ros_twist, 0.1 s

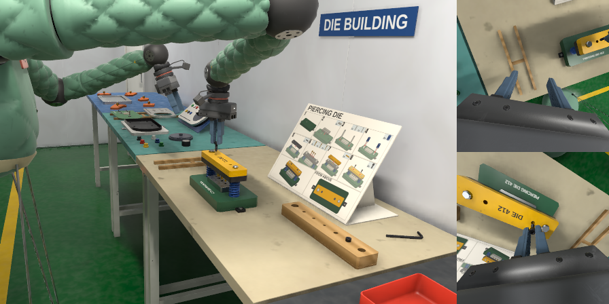R 688 37 1023, 0 0 -100, -57 82 0, 11. L 659 296 1082, 34 -22 -92, -55 -83 0, 60. Base. Camera 141 -1060 1315, 46 85 -26, 88 -46 4

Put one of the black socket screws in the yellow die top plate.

right_twist: {linear: {x: 0.000, y: 0.000, z: 0.000}, angular: {x: 0.00, y: 0.00, z: 0.00}}
right_gripper: {position: 0.000}
left_twist: {linear: {x: 0.000, y: 0.000, z: 0.000}, angular: {x: 0.00, y: 0.00, z: 0.00}}
left_gripper: {position: 0.060}
cmd_vel: {linear: {x: 0.000, y: 0.000}, angular: {z: 0.00}}
